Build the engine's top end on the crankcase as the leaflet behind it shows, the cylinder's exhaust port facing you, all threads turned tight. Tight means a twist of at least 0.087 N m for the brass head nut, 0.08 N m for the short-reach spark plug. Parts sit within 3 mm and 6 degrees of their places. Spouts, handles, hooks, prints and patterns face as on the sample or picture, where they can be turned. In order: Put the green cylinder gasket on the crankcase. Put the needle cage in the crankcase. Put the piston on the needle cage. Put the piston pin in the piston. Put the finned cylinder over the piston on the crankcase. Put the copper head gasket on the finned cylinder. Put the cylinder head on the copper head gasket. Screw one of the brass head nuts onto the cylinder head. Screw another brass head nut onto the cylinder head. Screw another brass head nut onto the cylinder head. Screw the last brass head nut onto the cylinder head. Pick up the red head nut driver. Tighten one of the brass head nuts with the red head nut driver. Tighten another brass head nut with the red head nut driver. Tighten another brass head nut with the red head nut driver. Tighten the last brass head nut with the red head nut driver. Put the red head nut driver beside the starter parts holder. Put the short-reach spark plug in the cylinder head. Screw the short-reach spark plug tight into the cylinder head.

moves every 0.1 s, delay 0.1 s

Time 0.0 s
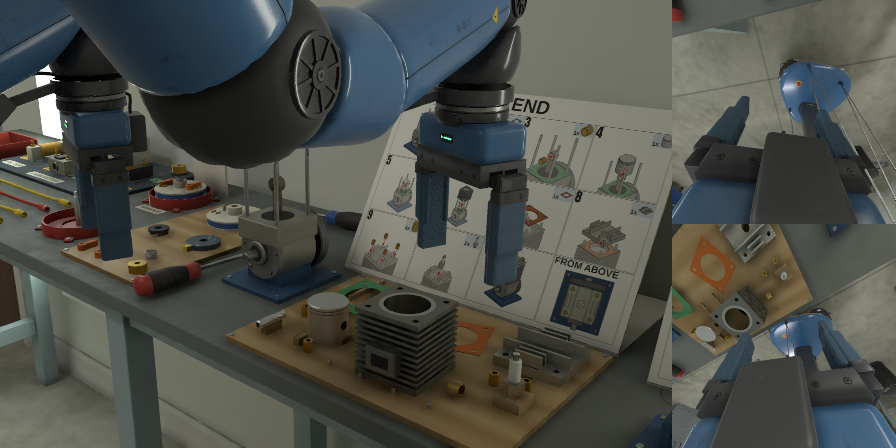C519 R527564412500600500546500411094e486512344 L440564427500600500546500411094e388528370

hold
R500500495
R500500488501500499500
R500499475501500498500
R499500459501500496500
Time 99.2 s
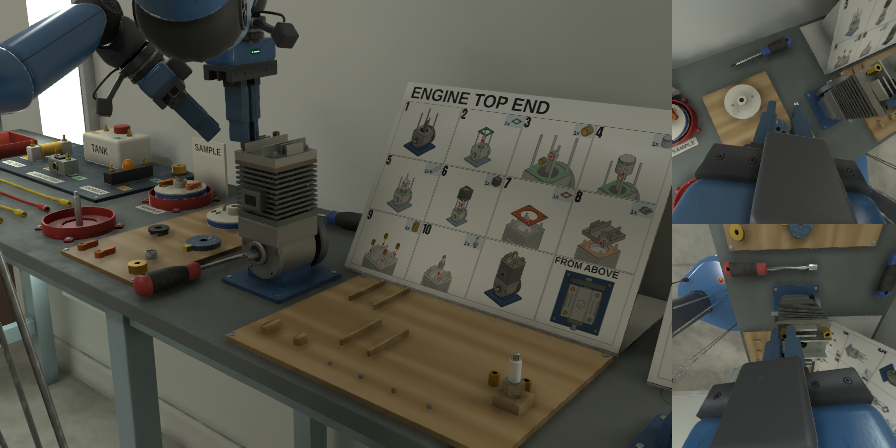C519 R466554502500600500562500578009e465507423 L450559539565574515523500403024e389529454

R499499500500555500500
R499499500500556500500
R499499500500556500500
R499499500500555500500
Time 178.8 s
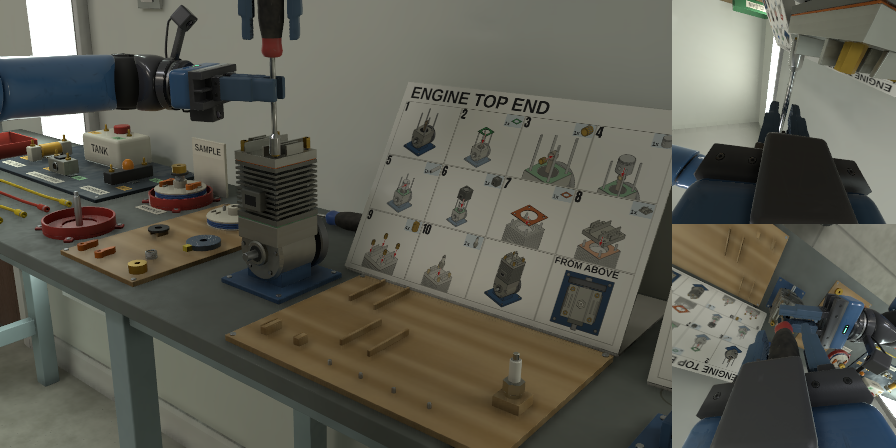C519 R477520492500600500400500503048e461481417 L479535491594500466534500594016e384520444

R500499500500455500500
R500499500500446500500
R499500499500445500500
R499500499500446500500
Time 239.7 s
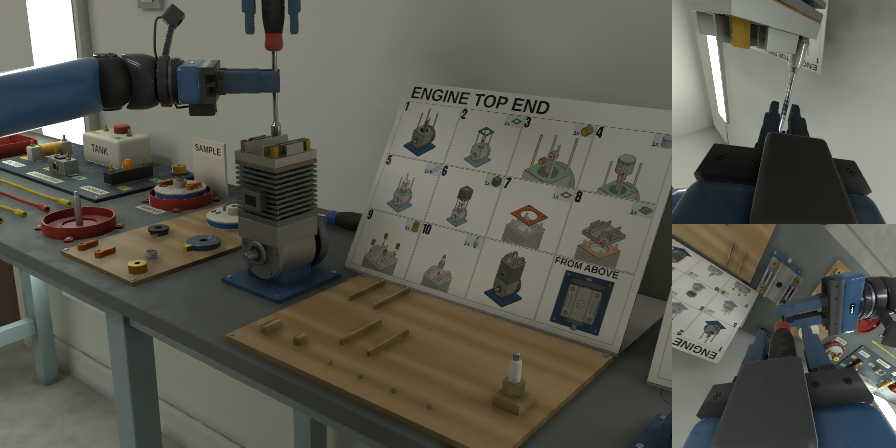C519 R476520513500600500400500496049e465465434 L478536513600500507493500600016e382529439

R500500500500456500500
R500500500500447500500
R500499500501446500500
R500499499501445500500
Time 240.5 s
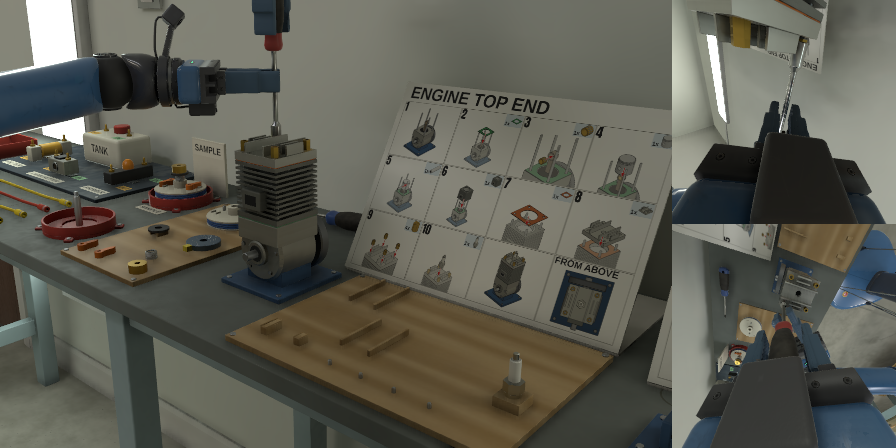C519 R476520513500600500486500401049e465465434 L478536513600500507493500600016e382529439

R500500500500445500500
R499499500500445500500
R499499499500445500500
R500499499500445500500
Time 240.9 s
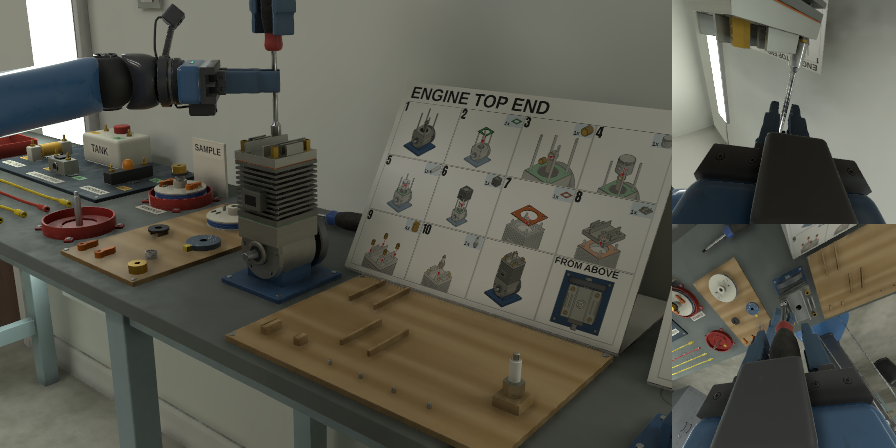C519 R476520513500600500564500423049e465464434 L478536513600500507493500600016e382529439

R500500500500449500460
R500500500500469500460
R500499500500489500460
hold
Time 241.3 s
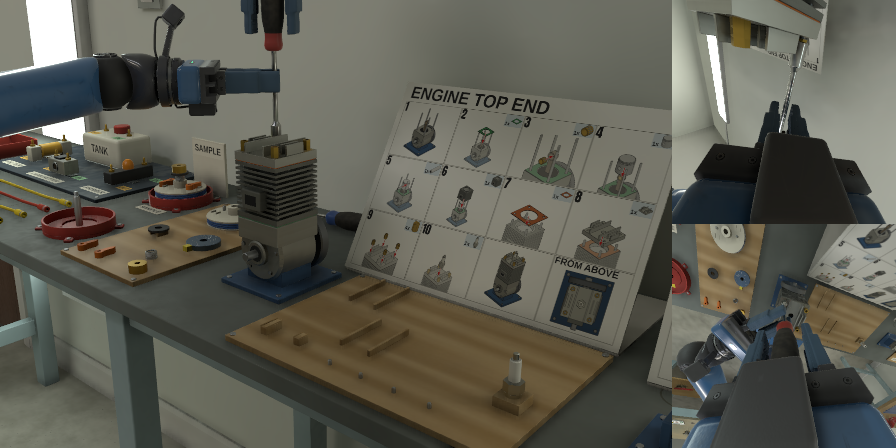C519 R476520513500600500598500481049e465464434 L478536513600500507493500600016e382529439

hold
R500500499500500500467
hold
hold
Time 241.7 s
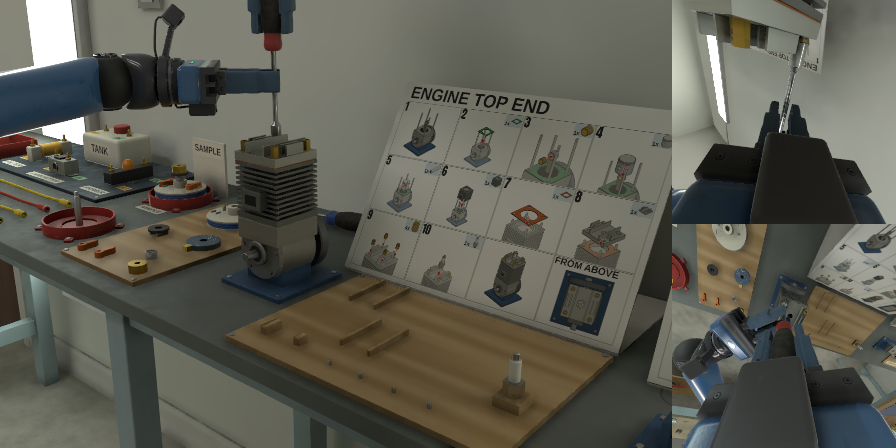C519 R476520513500600500599500483030e465465434 L478536513600500507493500600016e382529439

R500500500500524500500
R500500500500547500500
R500500499500554500500
R500500499500555500500
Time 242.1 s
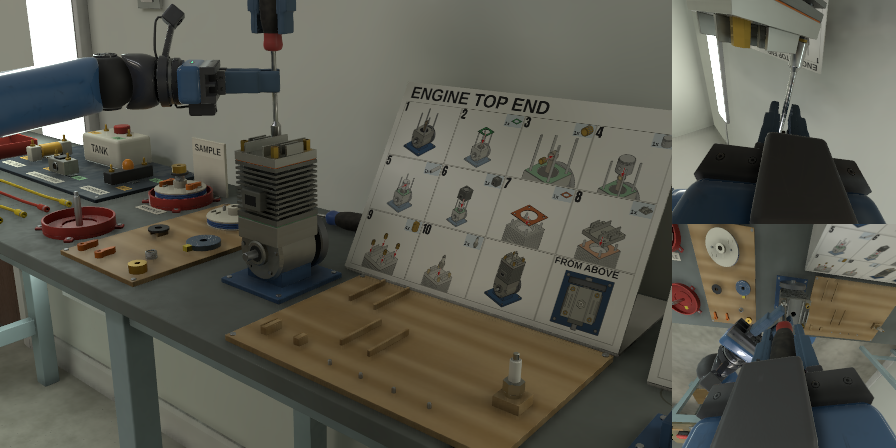C519 R476520514500600500587500450030e465464434 L478536513600500507493500600016e382529439

R500500499500555500500
R500500499500555500500
R499500499499555500500
R499500499499555500500
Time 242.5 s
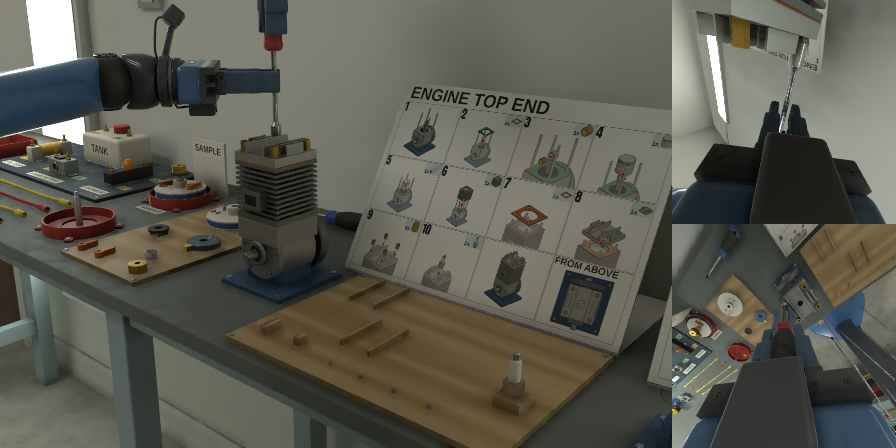C519 R476520514500600500521500402030e465466434 L478536513600500507493500600016e382529439

R499500499500554500500
R499500499500554501500
R499500499500555501500
R499500499500555501500
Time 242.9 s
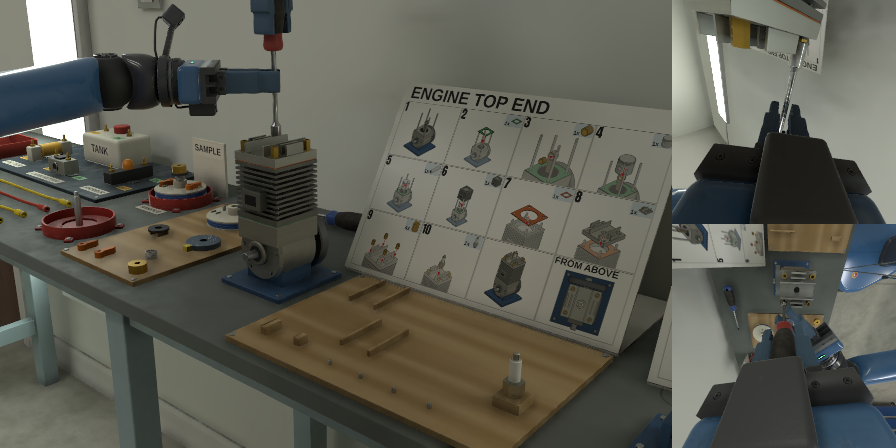C519 R476520514500600501442501419030e465466434 L478536513600500507493500600016e382529439

R499500499500555501500
R499500500500551501518
R499500500500531501500
R499500500500511501500
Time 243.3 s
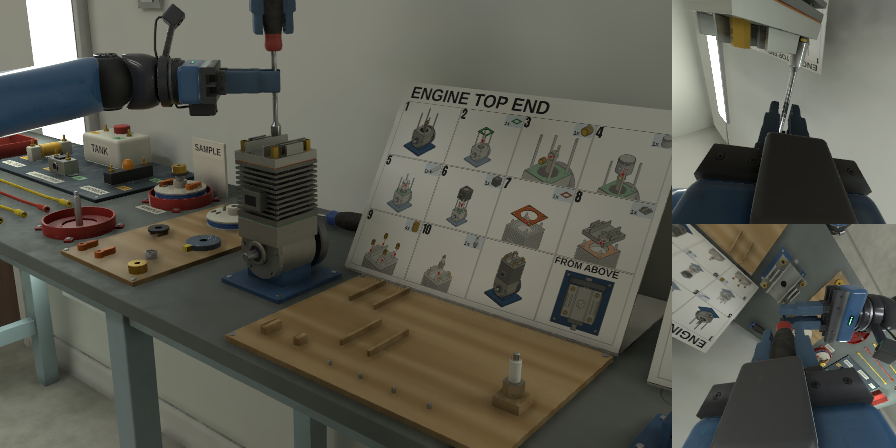C519 R476520513501600501401501487030e465466434 L478536513600500507493500600016e382529439

hold
hold
hold
R500500499500496500500
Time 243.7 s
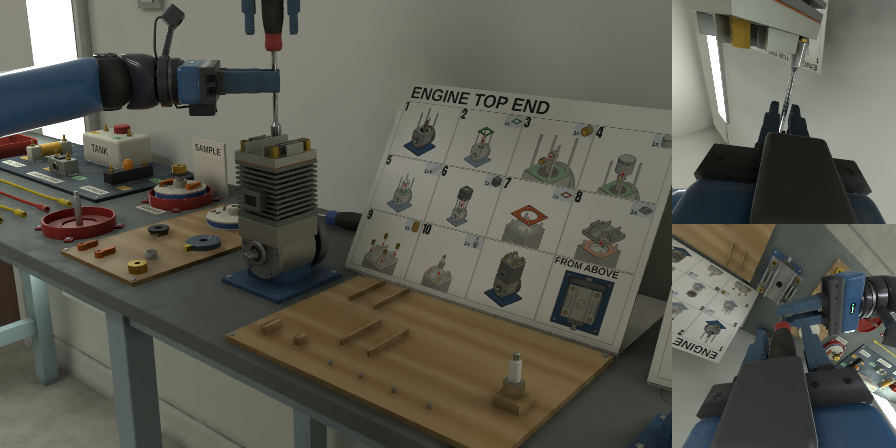C519 R476520514500600500400500497048e465466434 L478536513600500507493500600016e382529439

R500500499500476500500
R500500500500454500500
R500499500500445500500
R500499500500444500500
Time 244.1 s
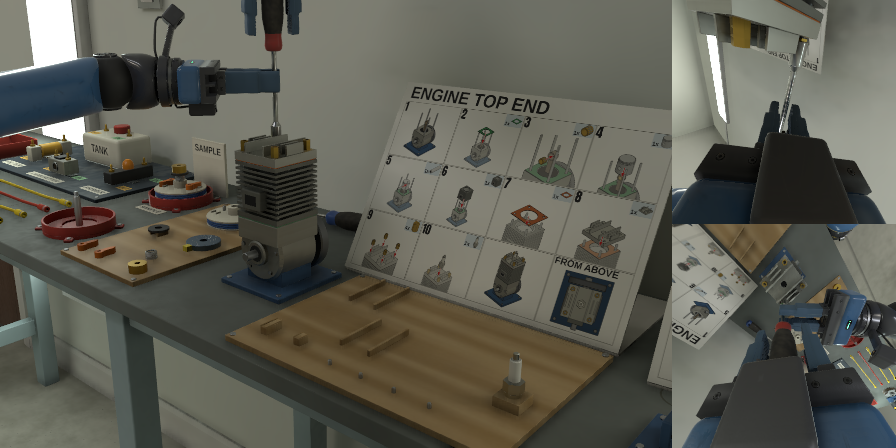C519 R476520513500600500408500461048e465466434 L478536513600500507493500600016e382529439

R500500500500443500500
R500500499500443500500
R500499499500444500500
R500499500500444500500
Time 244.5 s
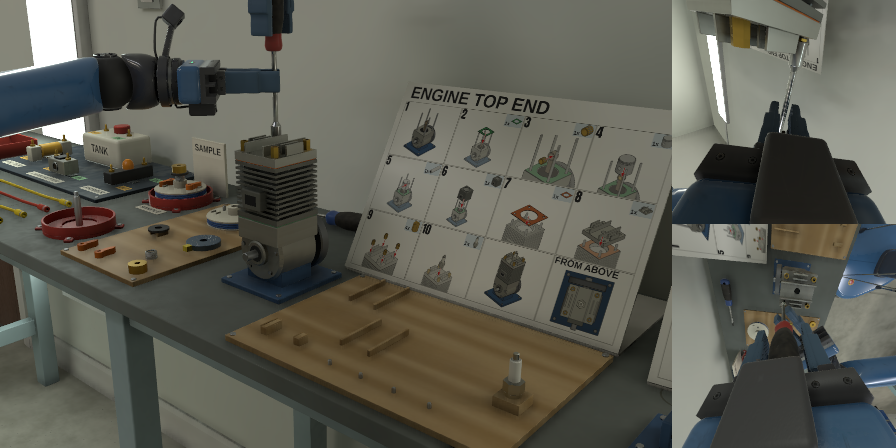C519 R476520513500600500459500409048e465466434 L478536513600500507493500600016e382529439

R500499500500443500500
R500500500500443500500
R500500500500444500500
R500499500500444500500
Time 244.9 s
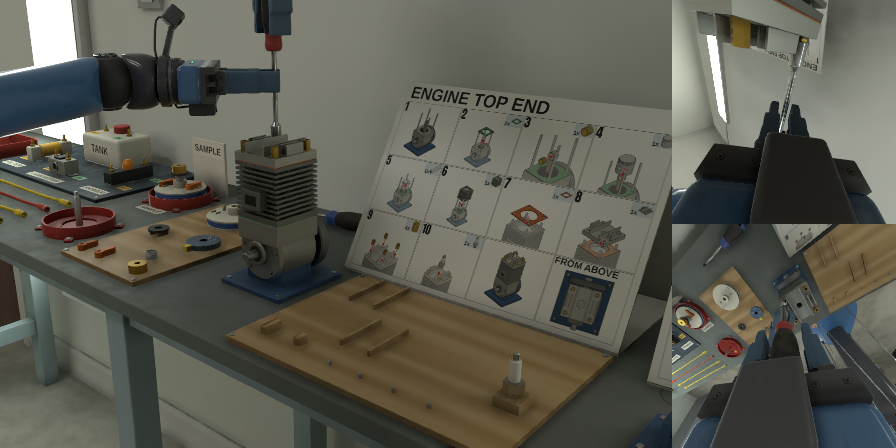C519 R476520513500600500553500415048e465465434 L478536513600500507493500600016e382529439

R500499499500443500500
R500500499500443500500
R500500500500444500500
R500499500500444500500
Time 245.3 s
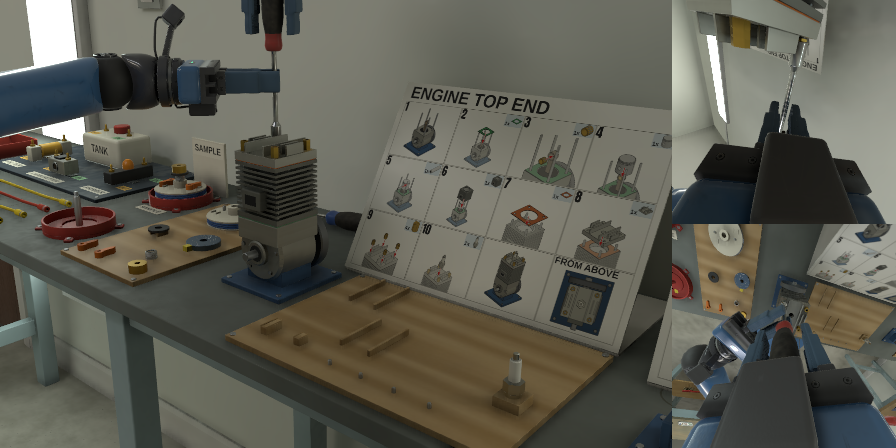C519 R476520513500600500599500485048e465465434 L478536513600500507493500600016e382529439

R499499500500444500500
R499500500500443500500
R500500500500443500500
R500500499500444500500
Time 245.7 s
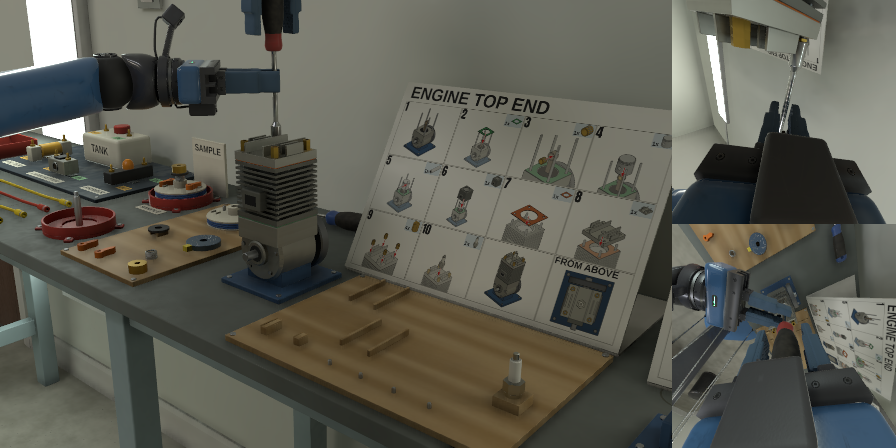C519 R476520514500600500576500565048e465464435 L478536513600500507493500600016e382529439

R500499499500444500500
R500499500500443500500
R500499500501443500500
R500500500501443500500
